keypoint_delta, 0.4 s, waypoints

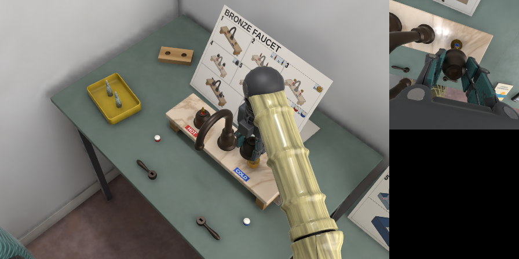R 135 923 586, -1 100 0, 68 1 -73, 43. Camera 1129, -1 82 57, 100 1 0

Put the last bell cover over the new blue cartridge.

R515542514508500493495500507
